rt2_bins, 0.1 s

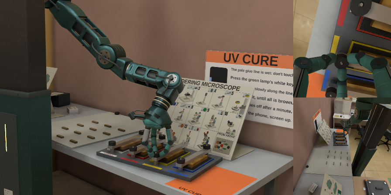R 43 -488 61, 0 0 -100, 94 -34 0, 23, tips 0 -21 152, 17 10 151, -16 9 152. Base. Camera -1015 -1041 467, 86 48 -18, 49 -87 2

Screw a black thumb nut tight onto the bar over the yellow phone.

0 128 128 130 128 128 127 213 128 128 128 128 128 128 128 128 128 128 128 128
